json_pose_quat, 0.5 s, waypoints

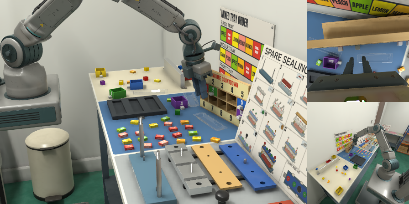R 648 -223 83, 21 5 -98, 27 -96 0, 25. Base. Camera 206 -1472 558, 20 91 -36, 97 -22 -3
{"arm": {"position": [0.648, -0.223, 0.083], "rotation": [0.012, -0.985, -0.135, -0.109], "gripper": 0.025}, "base": [0.000, 0.000, 0.000]}

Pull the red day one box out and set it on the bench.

{"arm": {"position": [0.635, -0.178, 0.085], "rotation": [0.013, -0.982, -0.134, -0.131]}}
